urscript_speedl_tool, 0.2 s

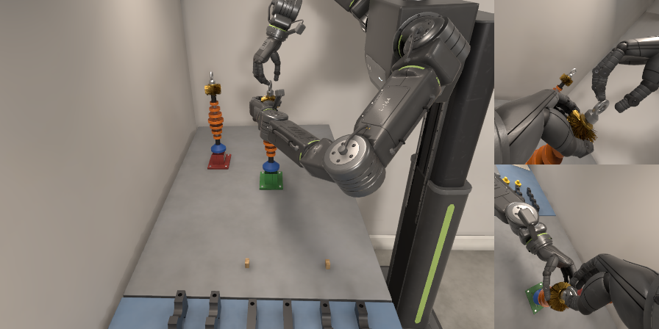R 57 298 1033, 21 97 9, -91 22 -34, 17, tips 12 23 104, 18 53 105, 3 54 105, -11 55 102, -23 56 92. L 52 365 1038, 48 9 88, 88 1 -48, 49, tips 12 -8 105, 17 -70 105, 4 -70 106, -10 -70 102, -24 -67 92. Base. Camera 663, -2 49 87, 100 4 0

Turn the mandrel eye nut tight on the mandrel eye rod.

speedl(in_tool([-0.001, -0.024, 0.004, 0.01, -0.44, -2.17]), a=5) # right
rq_move(199) # right
set_thumb([0.000, 0.000, 0.000]) # right
set_index([0.000, 0.000, 0.000]) # right
set_middle([0.000, 0.000, 0.000]) # right
set_ring([0.000, 0.000, 0.000]) # right
set_little([0.000, 0.000, 0.000]) # right
speedl(in_tool([0.000, 0.000, 0.002, 0.00, 0.00, 0.00]), a=5) # left
rq_move(147) # left
set_thumb([0.000, 0.000, 0.000]) # left
set_index([0.000, 0.000, 0.000]) # left
set_middle([-0.007, 0.000, -0.001]) # left
set_ring([0.000, 0.000, 0.000]) # left
set_little([0.000, 0.000, 0.000]) # left
set_base([0.000, 0.000, 0.00])
